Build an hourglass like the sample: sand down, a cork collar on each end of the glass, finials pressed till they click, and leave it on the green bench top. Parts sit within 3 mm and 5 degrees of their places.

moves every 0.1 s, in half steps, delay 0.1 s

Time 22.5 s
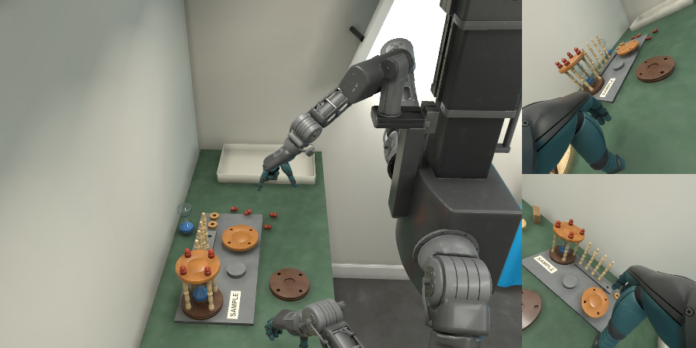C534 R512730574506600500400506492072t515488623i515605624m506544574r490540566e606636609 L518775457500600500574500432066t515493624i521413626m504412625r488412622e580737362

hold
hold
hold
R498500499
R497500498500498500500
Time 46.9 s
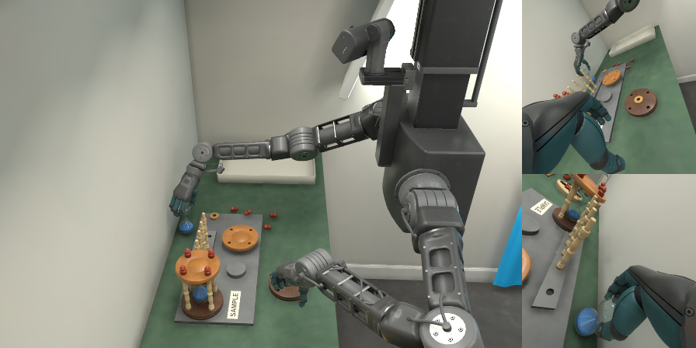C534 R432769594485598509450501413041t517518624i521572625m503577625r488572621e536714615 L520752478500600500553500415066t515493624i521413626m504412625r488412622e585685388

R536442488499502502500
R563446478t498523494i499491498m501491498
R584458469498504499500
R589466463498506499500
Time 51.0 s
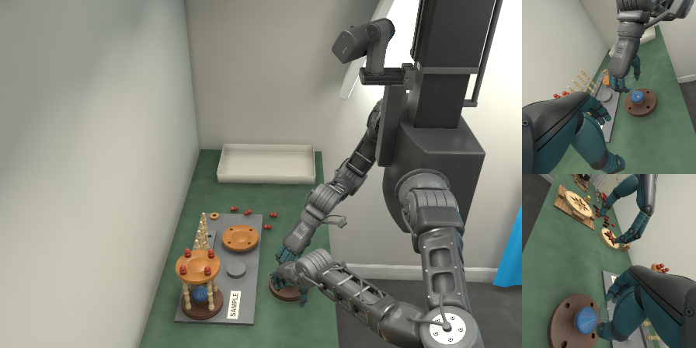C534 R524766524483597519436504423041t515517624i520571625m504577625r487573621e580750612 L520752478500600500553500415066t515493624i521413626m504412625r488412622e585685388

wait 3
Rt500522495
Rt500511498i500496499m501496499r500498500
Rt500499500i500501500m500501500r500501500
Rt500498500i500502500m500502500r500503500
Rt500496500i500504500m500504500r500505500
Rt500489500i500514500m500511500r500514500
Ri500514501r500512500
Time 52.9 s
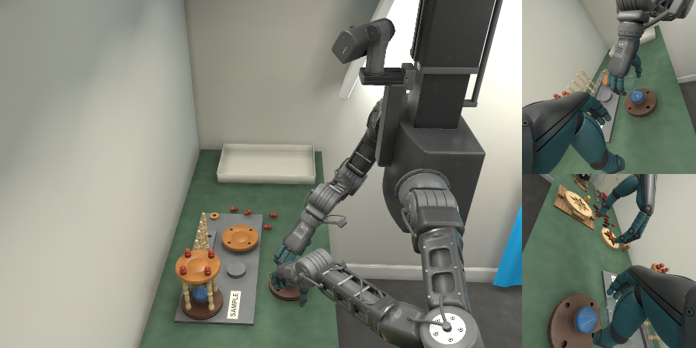C534 R524766525483597519436504423066t515506624i521587625m504587625r487588622e580749612 L520752478500600500553500415066t515493624i521413626m504412625r488412622e585685388

R505460496t500502500i500498500m500499500r500499500
R499444502t500506500i500494500m500495500r500495500
R489440515498502499500
R468464541497506498500t500505500i500495500m500495500r500495500
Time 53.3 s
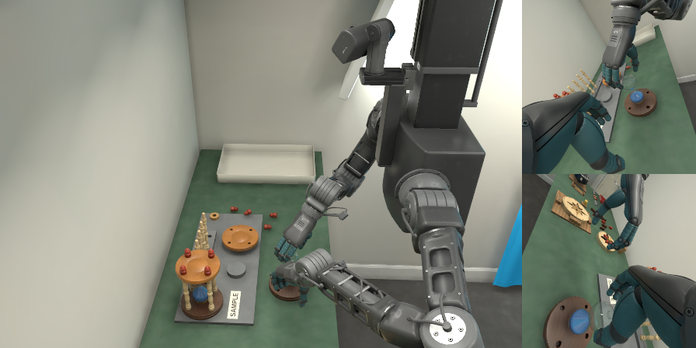C534 R523755526483597519435503424057t515511624i521582625m504584625r487584622e576749610 L520752478500600500553500415066t515493624i521413626m504412625r488412622e585685388

R444500572495508497500t500504500i500496500m500495500r500495500
R428526593494510494500i500498500m500499500
R422534599494512494500t501510499i500494499m500497499
R419532599493512496500t500504500i500497500m500498500
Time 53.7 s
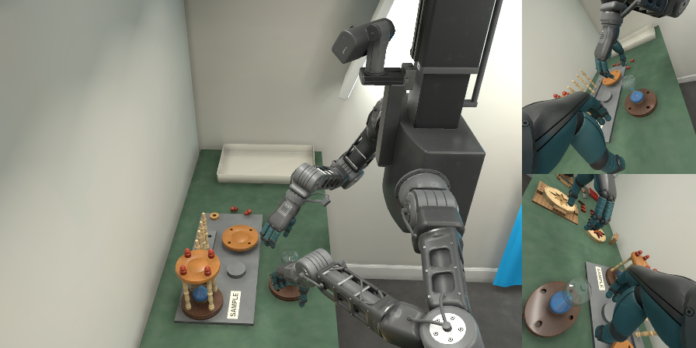C534 R509759544488598516430503429048t515516624i521578625m504580625r487579622e578746622 L520752478500600500553500415066t515493624i521413626m504412625r488412622e585685388

R419532599493510496500t501512498i500493499m500495499
R421534600493510496500t499496501i500503501m500499501
R422534599493512496500m500501500
R422534599493512496500t499493501
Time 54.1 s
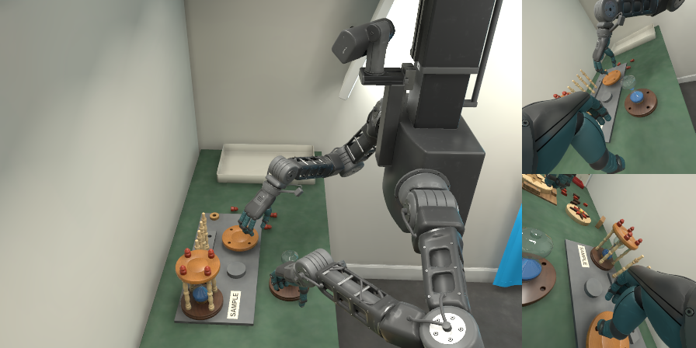C534 R492766565492599511424501435044t515518624i521577625m504578625r487579622e579741632 L520752478500600500553500415066t515493624i521413626m504412625r488412622e585685388

R420532598495512497500t500497500m500501500
R420532598495510497500
R420532598493510496500
R422532599493512496500
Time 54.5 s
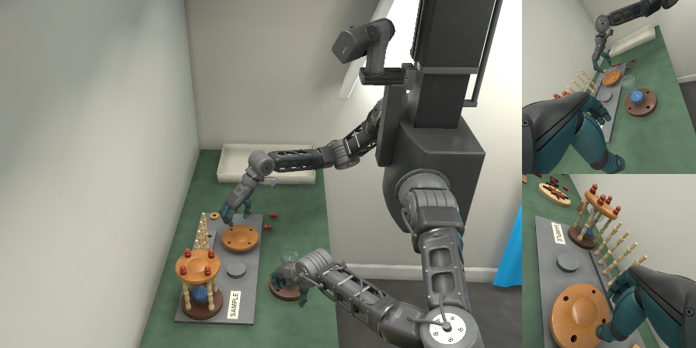C534 R474773587496600506419501441048t515515624i521578626m504579625r487579622e575737636 L520752478500600500553500415066t515493624i521413626m504412625r488412622e585685388

R422532599493512496500
R425530593493510496500
R430530585495510497500
R448532565497508498500
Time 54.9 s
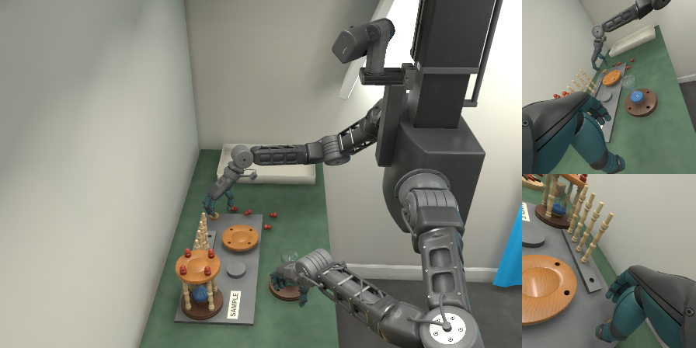C534 R460779605500600501415500447048t515515624i521578626m504579625r487579622e568734635 L520752478500600500553500415066t515493624i521413626m504412625r488412622e585685388

R469536540498504499500
R488530518
hold
R500504500
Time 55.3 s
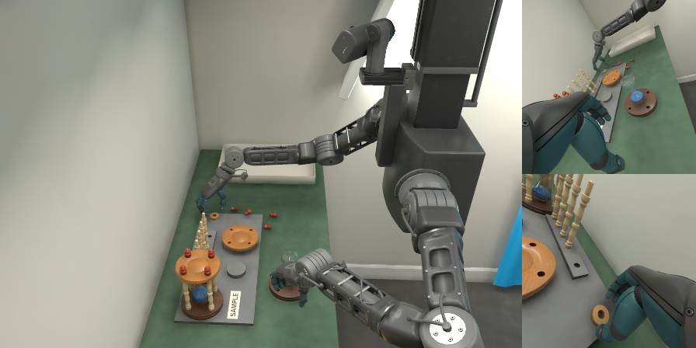C534 R454786613500600500414500449048t515515624i521578626m504579625r487579622e562731632 L520752478500600500553500415066t515493624i521413626m504412625r488412622e585685388

hold
R500500500500502500500
R501502498
R503506499
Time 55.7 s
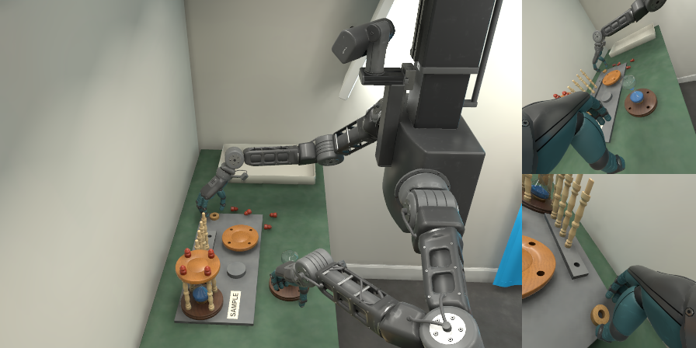C534 R454786613500600500413500450048t515515624i521578626m504579625r487579622e562732632 L520752478500600500553500415066t515493624i521413626m504412625r488412622e585685388

R504510497
R503512499
R501512498
R501512498
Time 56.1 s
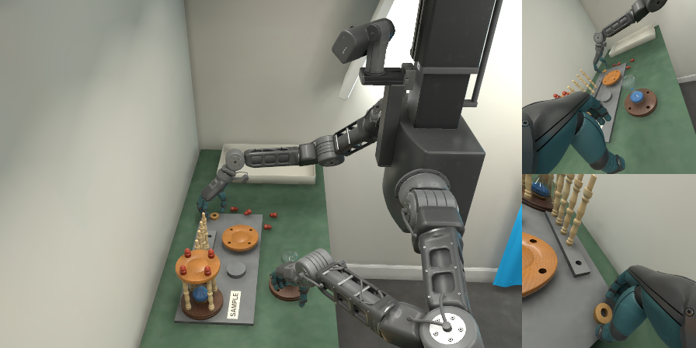C534 R455788612500600500413500450048t515515624i521578626m504579625r487579622e563732632 L520752478500600500553500415066t515493624i521413626m504412625r488412622e585685388

R500512500
R500512500
R500510500
R500510500
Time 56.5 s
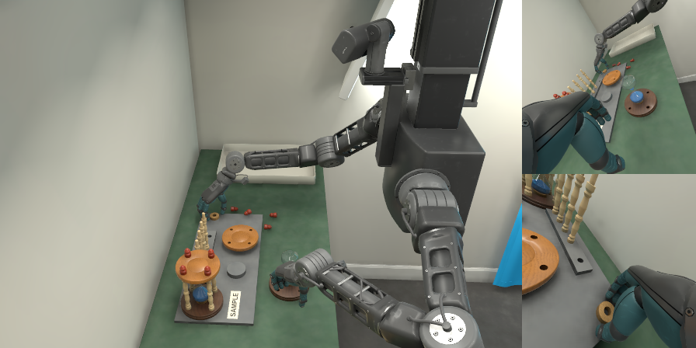C534 R455791612500600500413500450048t515515624i521578626m504579625r487579622e562733631 L520752478500600500553500415066t515493624i521413626m504412625r488412622e585685388

R500508500
R500500500
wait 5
Rt500507500i500493500m500494500r500494500
R500498500t500513500i500487500m500488500r500488500
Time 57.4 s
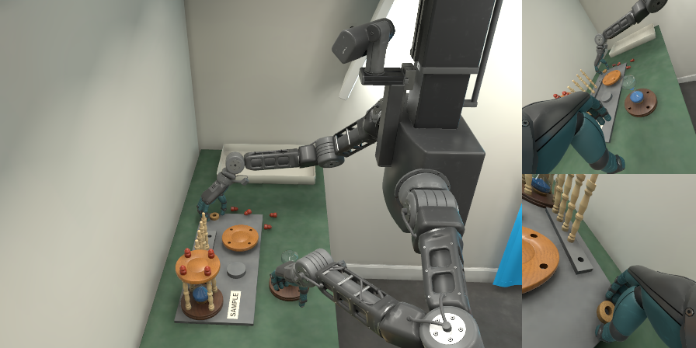C534 R455791612500600500413500450049t515515624i521578626m504578625r487579622e562733631 L520752478500600500553500415066t515493624i521413626m504412625r488412622e585685388

R500500500m500488500r500488500
Rt500505499i500497499m500498499r500494500
Rt501510498i500496499m500499499r500497500
R502502501t501515496i500494498m500498499
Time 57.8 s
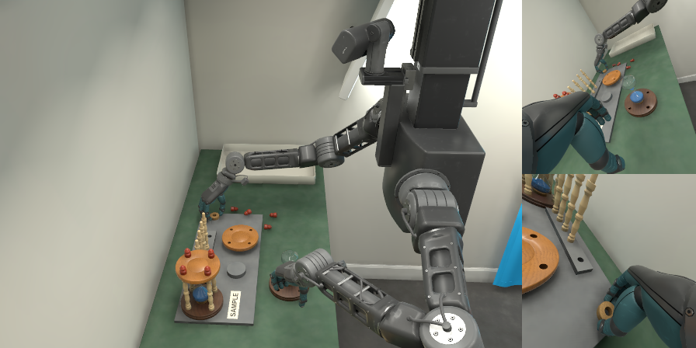C534 R454791612500600500413500450031t515523625i521569626m504569626r487567622e562733631 L520752478500600500553500415066t515493624i521413626m504412625r488412622e585685388

Rt501513497i500492498
Rt501513497i500490498m500494499r500498500
Rm500494498r500498500
hold
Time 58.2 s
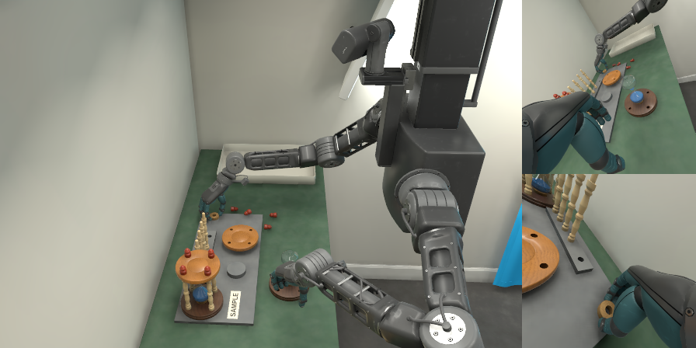C534 R455791612500600500413500450029t515525624i521569625m504570625r487565622e562733631 L520752478500600500553500415066t515493624i521413626m504412625r488412622e585685388

hold
R502476497
R509452489
R529446464
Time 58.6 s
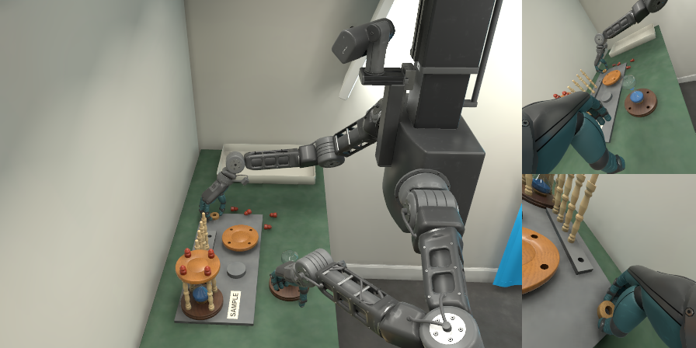C534 R455789612500600500413500450029t515525624i521569626m504570625r487564622e563733632 L520752478500600500553500415066t515493624i521413626m504412625r488412622e585685388

R554454432
R572460412
R577462403
R577462403
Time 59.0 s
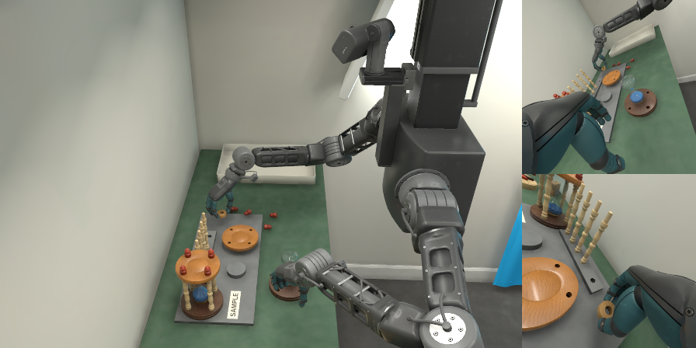C534 R467777596500600500413500450029t515525624i521569626m504570625r487564622e573736635 L520752478500600500553500415066t515493624i521413626m504412625r488412622e585685388

R577462403
R578462401
R576462401
R575462402
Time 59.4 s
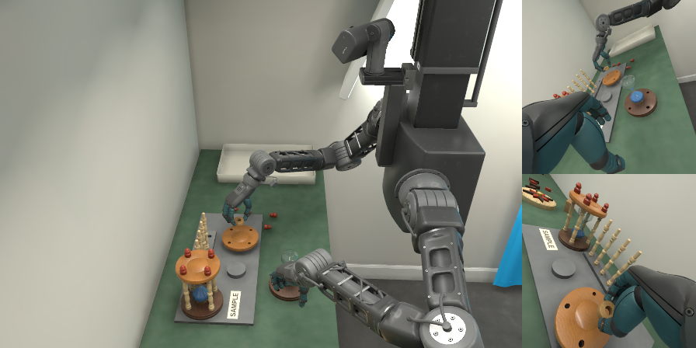C534 R484769575500600500413500450029t515525624i521569626m504570625r487564622e579740633 L520752478500600500553500415066t515493624i521413626m504412625r488412622e585685388

R577462403
R577462403
R577462403
R577462403
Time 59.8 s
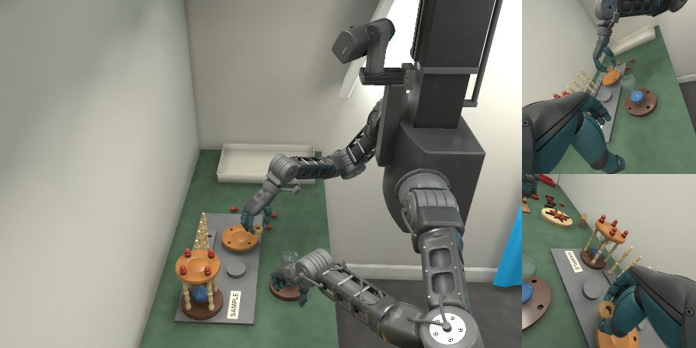C534 R499762556500600500413500450029t515525624i521569626m504570625r487564622e581744627 L520752478500600500553500415066t515493624i521413626m504412625r488412622e585685388

R577462403
R571464409497498501500
R563472420
R546492443500500500500
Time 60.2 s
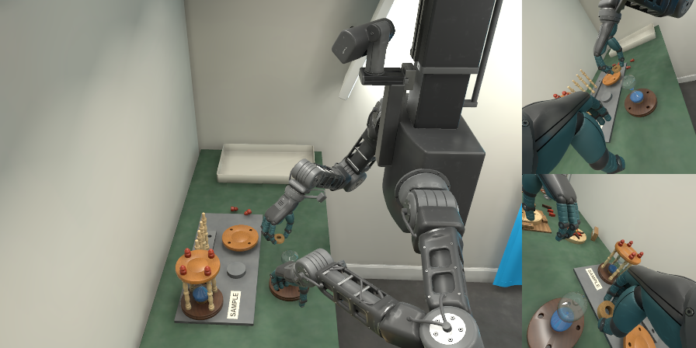C534 R516753535500600500414500450029t515525624i521569626m504570625r487564622e579749615 L520752478500600500553500415066t515493624i521413626m504412625r488412622e585685388

R527512465
R511514485
hold
R500500500
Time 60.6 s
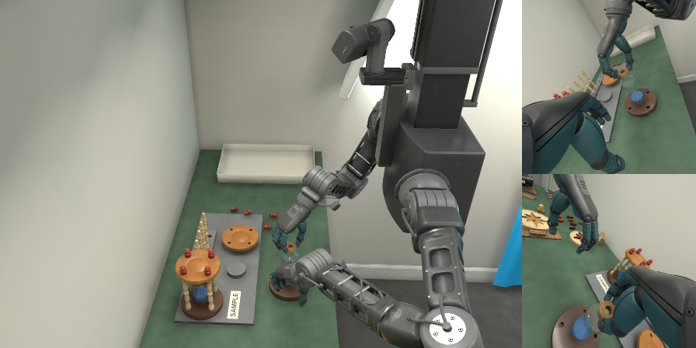C534 R522754526500600500414500450029t515525624i521569626m504570625r487564622e580750609 L520752478500600500553500415066t515493624i521413626m504412625r488412622e585685388

hold
R500502500
R497504501497500496500
R497508501495500493500
R497508501495500493500
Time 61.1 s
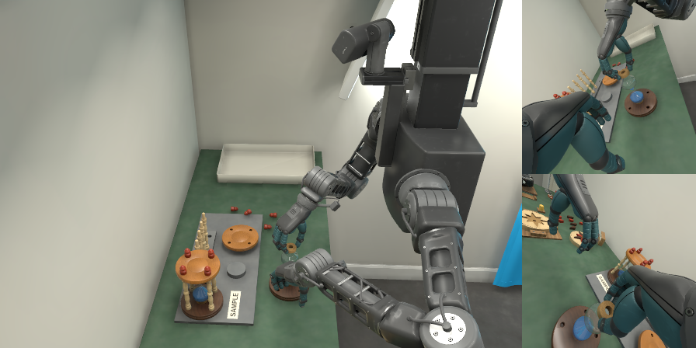C534 R522754526502600499414501450029t515525624i521569626m504570625r487564622e580751609 L520752478500600500553500415066t515493624i521413626m504412625r488412622e585685388

R498508499
R498508499498500499500
R500508500
R499508502
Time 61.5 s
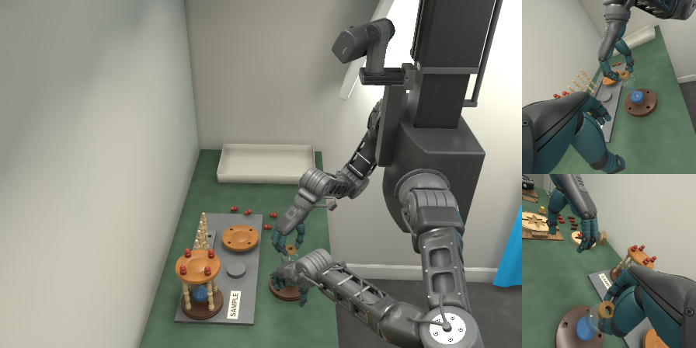C534 R522756526504600497414502450029t515525624i521569626m504570625r487564622e581751609 L520752478500600500553500415066t515493624i521413626m504412625r488412622e585685388

R500508500
R500508500
R500508500
R500506500
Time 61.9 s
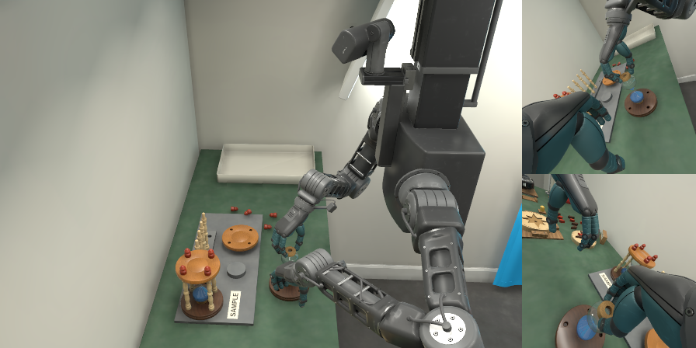C534 R522758526504600496414502450029t515525624i521569626m504570625r487564622e582751610 L520752478500600500553500415066t515493624i521413626m504412625r488412622e585685388

R500500500
hold
hold
hold
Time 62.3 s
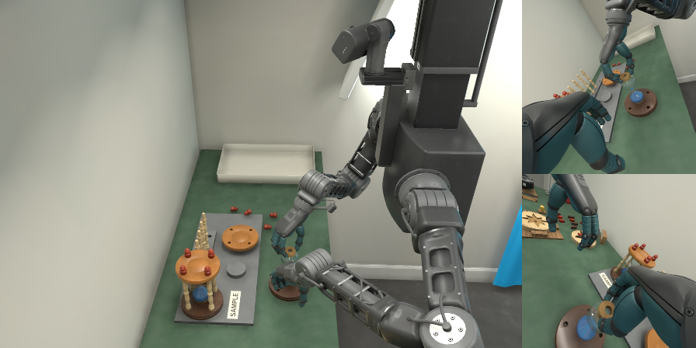C534 R522758526504600496414502450029t515525624i521569626m504569625r487564622e582751610 L520752478500600500553500415066t515493624i521413626m504412625r488412622e585685388

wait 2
Rt501512497i499492498m501496499
Rt500505499i499497499m500499500
R500498500t500499500i500501500m500501500r500501500
Rt500497500i500503500m500503500r500503500
Rt500496500i501505500m500505500r500505500
Rt500493500i500508500m500507500r500512500
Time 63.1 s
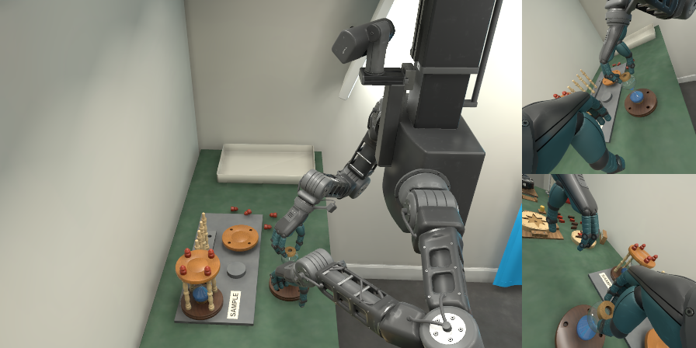C534 R522757526504600496414502450035t515522624i521572626m504572625r487567622e582751609 L520752478500600500553500415066t515493624i521413626m504412625r488412622e585685388

Ri500506500m500504500
Rt500497500i500503500m500502500
Rt500499500
Ri500499500
hold
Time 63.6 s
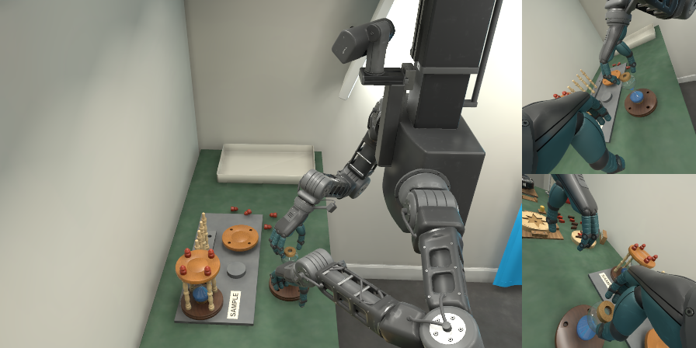C534 R522757526504600496414502450045t515517624i521577626m504577625r487577622e582751609 L520752478500600500553500415066t515493624i521413626m504412625r488412622e585685388

R500486500
R502470501
R500464500
R500466500
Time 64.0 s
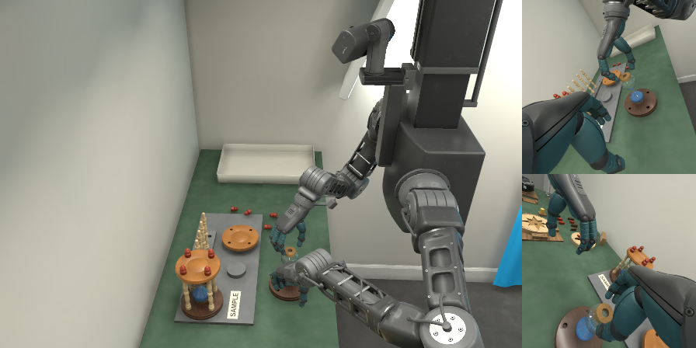C534 R522753526504600496414502450045t515517624i521577626m504577625r487577622e580751608 L520752478500600500553500415066t515493624i521413626m504412625r488412622e585685388

R500478500
R500492500
hold
hold
Ri500501500
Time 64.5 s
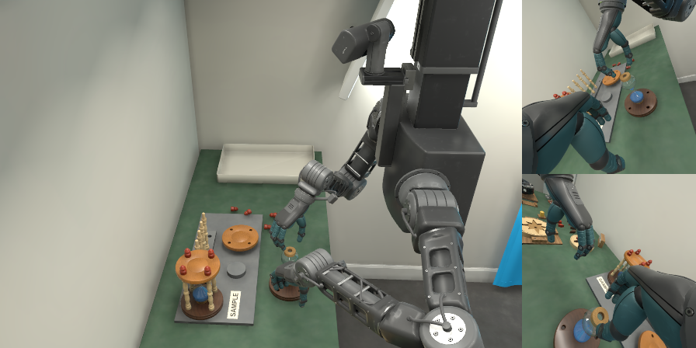C534 R522749526504600496414502450045t515517624i521577626m504577625r487577622e578750607 L520752478500600500553500415066t515493624i521413626m504412625r488412622e585685388

Rt500495501i500507501m500504501r500497499
Rt500485501i501515501m501512501r501480490
Rt500477500i502523500m502522501r502465470
Rt500477498i502521498m502524500r503468453
Ri501514497m502518499r502483460
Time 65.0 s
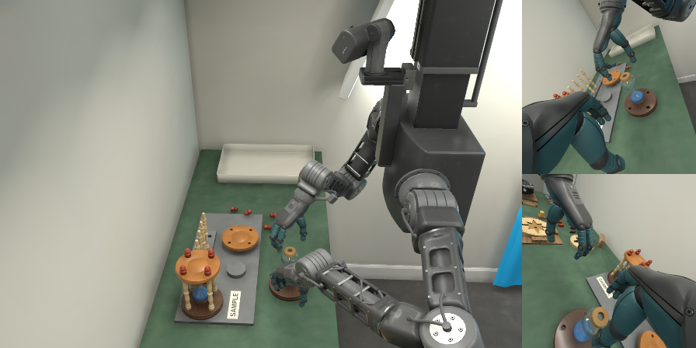C534 R522749526504600496414502450089t515495625i523600626m506597627r489543592e578750607 L520752478500600500553500415066t515493624i521413626m504412625r488412622e585685388

hold
Rr500499493
Rr500501495
R494500503t500508501i501491500m500491500
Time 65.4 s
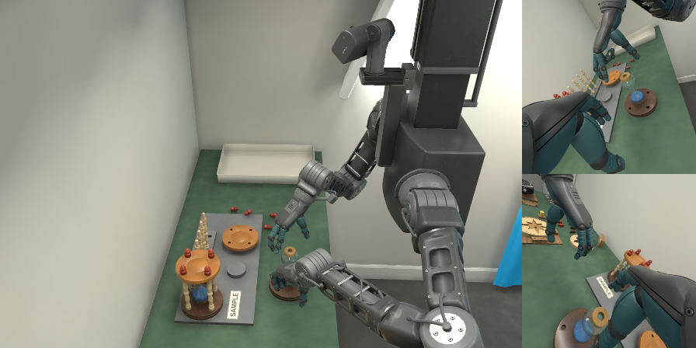C534 R522749526504600496414502450096t515488623i523603625m507606625r490539569e578750607 L520752478500600500553500415066t515493624i521413626m504412625r488412622e585685388

R478498511t500511501i501489500m500488500
R460496523500502500500t500514501i500489500m500489500
R439494535502504501500t500512500i500490500m500488500
R423492544502506501500t500511500i500488500m500488500
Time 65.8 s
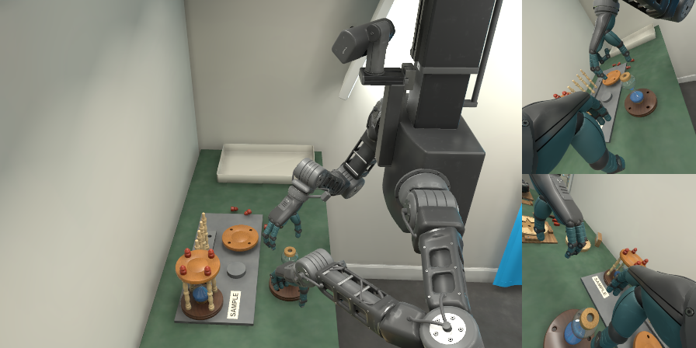C534 R514749531504600497413502451073t515503625i524590626m507593626r490540567e575749608 L520752478500600500553500415066t515493624i521413626m504412625r488412622e585685388

R407490551502508501500t500512500i500489500m500488500
R398490555501508503500t500512500i500489500m500488500
R396490559501508503500t500511500i500488500m500488500
R395492561503508502500t500509500i500488500m500488500
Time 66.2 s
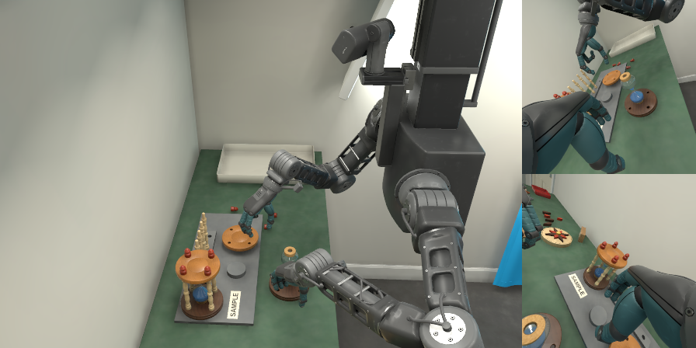C534 R492747543503600497410502456044t515517625i524575626m507577626r490540567e566744611 L520752478500600500553500415066t515493624i521413626m504412625r488412622e585685388

R393490560503508504500t500509500i500494500m500494500
R394490558501506503500t500503500i500496500m500494500
R396490559501506503500t500504500
R400490556503508504500t500501499i500497499m500498499r500500499
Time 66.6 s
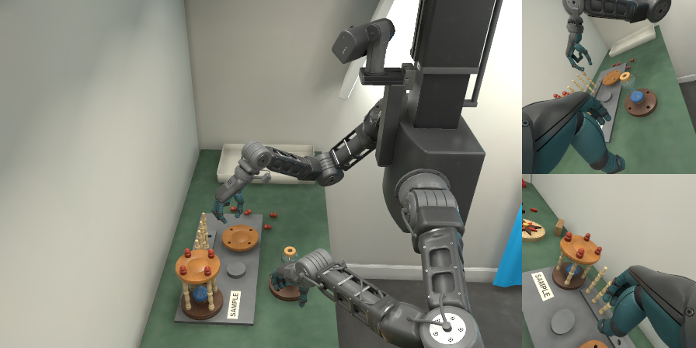C534 R469745556502600499408501461029t515524625i524568626m507568626r490540567e556737612 L520752478500600500553500415066t515493624i521413626m504412625r488412622e585685388

R410492551503508504500t500507499i500496499m500497499r500500498
R427500540501506503500t500502500i500499500m500499500r500500499
R453514527t501506499i500498500m500496499r500500499
R474522513502502501500t500499500i500502500m500501500r500500501
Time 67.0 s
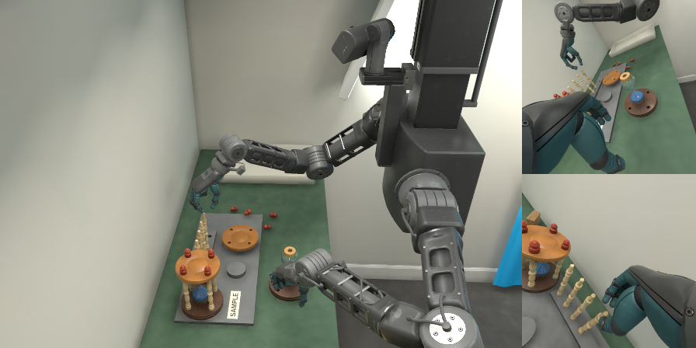C534 R453745565500600499406500465023t515528624i524565625m507566625r490540565e549732612 L520752478500600500553500415066t515493624i521413626m504412625r488412622e585685388

R491516504
Rm500502501
hold
hold
R500516500t500501500m500499500
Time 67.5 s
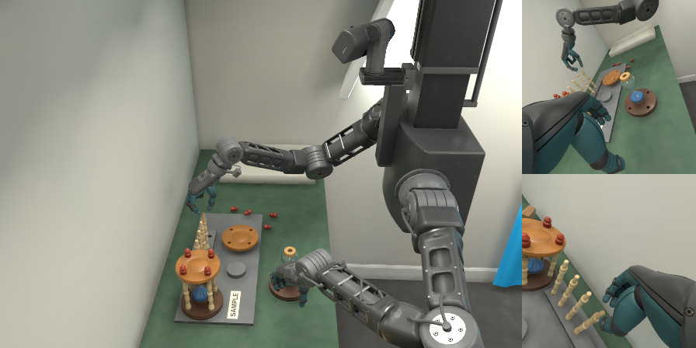C534 R451747566500600500406500465024t515527624i524567625m507567625r490540566e549731612 L520752478500600500553500415066t515493624i521413626m504412625r488412622e585685388

R499532497t501506499i500498500m500497499r500500499
R499536497t500502500i499500500m500498499r500500499
R501532498t500505499i500498500m500497499r500500498
R500532500t500501501i500496501m500496501r500500501
